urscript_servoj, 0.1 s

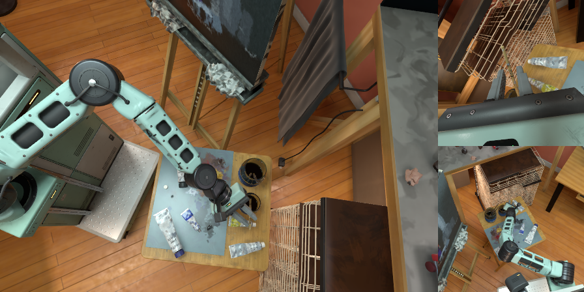R joints -66 74 -61 99 156 8 124, 871 63 850, 82 -23 -53, -48 -78 -41, 22. Torso joints 624. Camera 758 10 1617, -8 30 -95, 93 36 4
servoj([-1.1465, 1.2898, -1.0574, 1.7197, 2.7207, 0.1382, 2.1693])
rq_move(203)
set_torso([0.624])

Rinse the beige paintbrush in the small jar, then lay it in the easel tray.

servoj([-1.1286, 1.2993, -1.0542, 1.7060, 2.7229, 0.1550, 2.1692])
